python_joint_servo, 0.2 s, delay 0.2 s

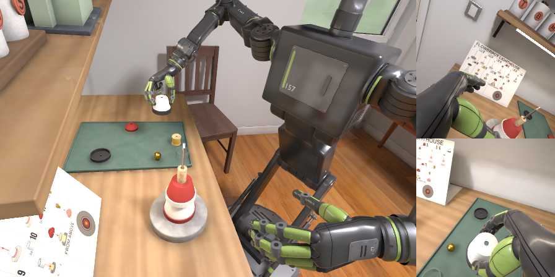R joints 61 114 -87 131 -121 21 -108, 339 -396 190, 20 44 -88, 91 -42 0, 48, tips 15 13 124, 24 74 125, 6 79 125, -10 42 56, -22 42 51. L joints 67 79 -75 112 139 -22 17, 475 199 307, -1 -93 -38, -100 1 0, 96, tips 15 12 123, 21 -106 124, 4 -106 125, -13 -107 122, -28 -104 102. Torso joints 470. Base. Camera 756 286 625, -57 -57 -59, -76 64 12
right.servo_j([1.058, 1.989, -1.519, 2.291, -2.111, 0.361, -1.877])
right.gripper.move(0.048)
right.move_thumb(0.015, 0.013, 0.124)
right.move_index(0.024, 0.074, 0.125)
right.move_middle(0.006, 0.079, 0.125)
right.move_ring(-0.010, 0.042, 0.056)
right.move_little(-0.022, 0.042, 0.051)
left.servo_j([1.165, 1.376, -1.317, 1.952, 2.423, -0.376, 0.289])
left.gripper.move(0.096)
left.move_thumb(0.015, 0.012, 0.123)
left.move_index(0.021, -0.106, 0.124)
left.move_middle(0.004, -0.106, 0.125)
left.move_ring(-0.013, -0.107, 0.122)
left.move_little(-0.028, -0.104, 0.102)
torso.move(0.470)
base.move(0.000, 0.000, 0.000)

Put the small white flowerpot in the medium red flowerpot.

right.servo_j([1.073, 1.815, -1.225, 2.364, -1.915, 0.637, -1.938])
right.gripper.move(0.034)
right.move_thumb(0.016, 0.040, 0.119)
right.move_index(0.023, 0.062, 0.123)
right.move_middle(0.006, 0.065, 0.122)
right.move_ring(-0.010, 0.043, 0.056)
right.move_little(-0.021, 0.041, 0.051)
left.servo_j([1.167, 1.377, -1.317, 1.952, 2.422, -0.377, 0.291])
